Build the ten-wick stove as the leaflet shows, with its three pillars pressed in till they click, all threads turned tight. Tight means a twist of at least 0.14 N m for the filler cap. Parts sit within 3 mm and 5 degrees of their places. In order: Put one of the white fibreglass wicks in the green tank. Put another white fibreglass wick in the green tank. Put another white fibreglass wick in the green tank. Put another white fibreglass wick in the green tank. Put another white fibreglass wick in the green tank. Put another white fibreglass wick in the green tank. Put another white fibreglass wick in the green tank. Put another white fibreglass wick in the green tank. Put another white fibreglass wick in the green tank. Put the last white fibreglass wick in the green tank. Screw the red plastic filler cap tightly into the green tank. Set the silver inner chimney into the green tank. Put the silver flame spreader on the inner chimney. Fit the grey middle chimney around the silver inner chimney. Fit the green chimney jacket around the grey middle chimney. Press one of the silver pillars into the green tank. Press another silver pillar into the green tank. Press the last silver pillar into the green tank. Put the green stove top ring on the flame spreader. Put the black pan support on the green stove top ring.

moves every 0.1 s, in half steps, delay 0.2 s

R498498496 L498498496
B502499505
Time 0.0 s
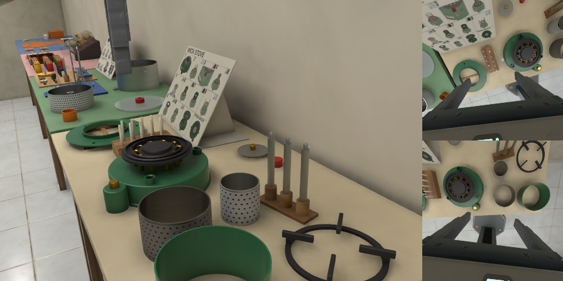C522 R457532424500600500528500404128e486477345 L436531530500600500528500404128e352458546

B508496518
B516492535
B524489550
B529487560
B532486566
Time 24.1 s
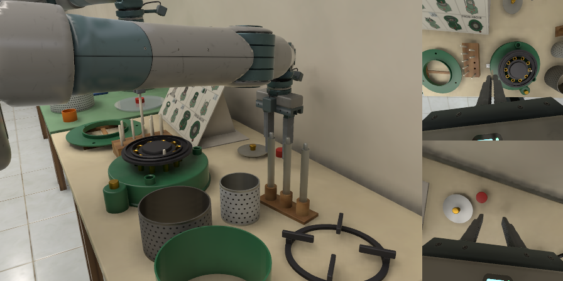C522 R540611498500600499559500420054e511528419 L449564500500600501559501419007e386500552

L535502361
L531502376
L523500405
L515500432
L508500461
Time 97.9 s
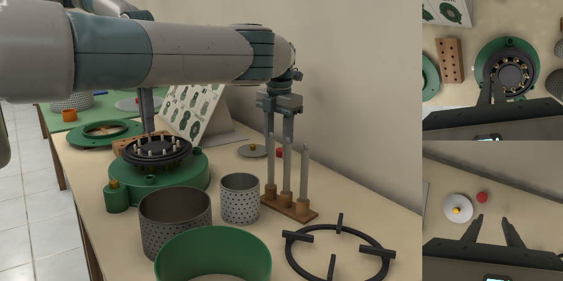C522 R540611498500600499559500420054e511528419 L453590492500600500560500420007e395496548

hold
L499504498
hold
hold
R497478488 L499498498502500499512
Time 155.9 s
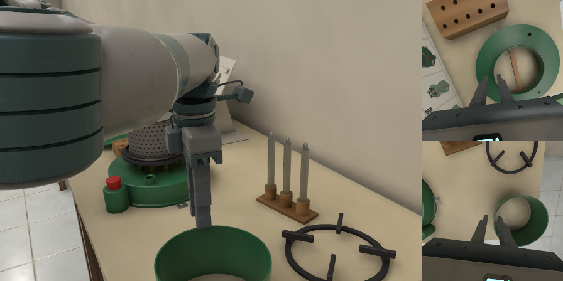C522 R491591390500600501528501404028e468514308 L420607577500600500404500473027e344515607

R491518491
R491526491
R495526494
R498518496498500499500
hold
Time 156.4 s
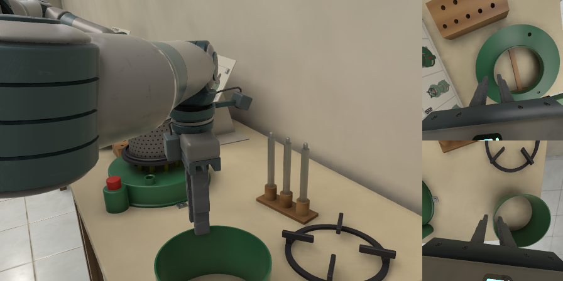C522 R490595389500600501528501404028e467516307 L420607577500600500404500473027e344515607

hold
R498500499500500500472
hold
R498498499
hold
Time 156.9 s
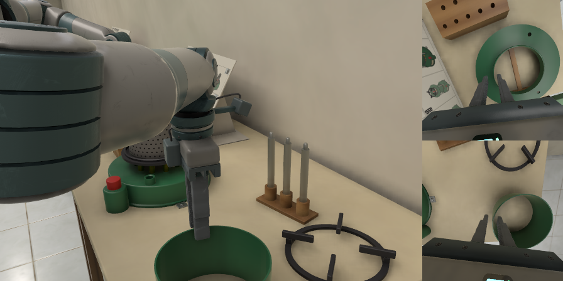C522 R490596389500600500528500404002e468516307 L420607578500600500404500473027e344515607

R498494499
R498476499
R498450499
R498412499
R498380503e502452504
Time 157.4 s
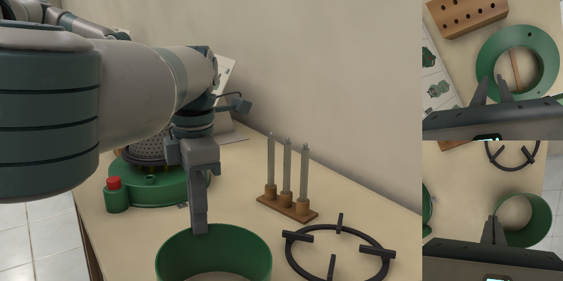C522 R490593389500600501527501404003e467515307 L420607577500600500404500473027e344515607

R493362512e511444513
R490356527e523438526
R482364551e542438548
R473380577e558434567
R465404603e573434593
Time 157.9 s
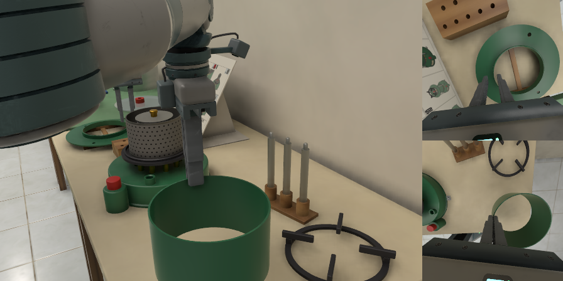C522 R489568392500600501527501404003e469505310 L420607577500600500404500473027e344515607

R459426621e581436613
R453446632e583442630
R452458638e579446639
R452466641e572448649
R452468641e562450656
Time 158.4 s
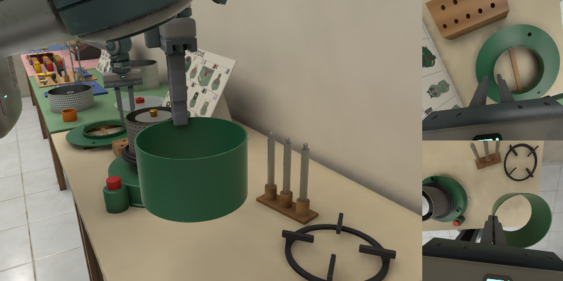C522 R481553416500600500527500404003e485492332 L420607578500600500404500473027e344515607

R452470641e551452658
R450468640e539454660
R450468640e528456662
R450468640e518458662
R452468641e508460659
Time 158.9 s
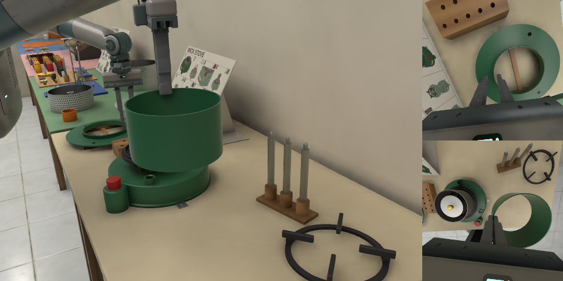C522 R472547445500600500527500404003e495482363 L420608578500600500404500473027e344515607

R452468641e498464659
R452468641e489466655
R450468640
R452468638
R453470636
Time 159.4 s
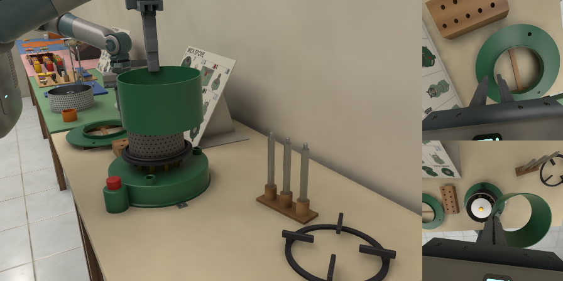C522 R463541474500600500527500404003e494475395 L420608578500600500404500473027e344515607

R457482627
R462496611e464496617
R473512574e476504581
R485522541e487510548
R494520515
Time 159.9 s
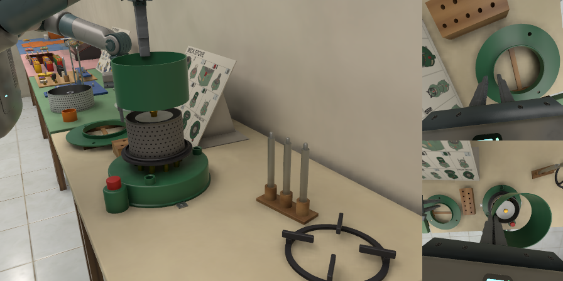C522 R454539499500600500528500404003e488472420 L420608578500600500404500473027e344515607

hold
hold
R497500498
hold
hold
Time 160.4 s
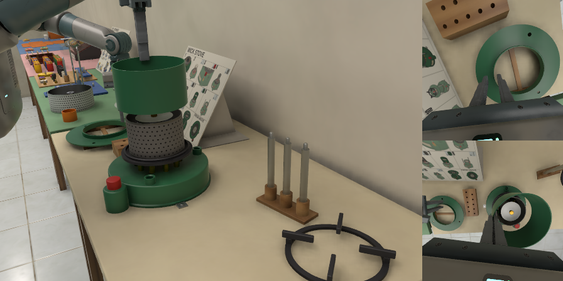C522 R454542501500600501528501404003e488474422 L420608578500600500404500473027e344515607

R498498496498500499500
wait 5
R499496494
hold
hold
hold
